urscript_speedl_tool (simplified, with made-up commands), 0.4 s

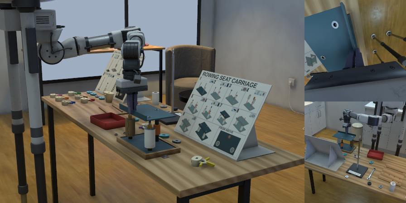R -76 379 1501, 0 100 1, -87 1 -50, 5. Base. Camera 539, 0 23 97, 100 0 0

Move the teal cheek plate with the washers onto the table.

speedl(in_tool([0.030, 0.005, -0.026, 0.02, 0.02, 0.00]), a=5)
rq_move(255)
set_base([0.000, 0.000, 0.000])
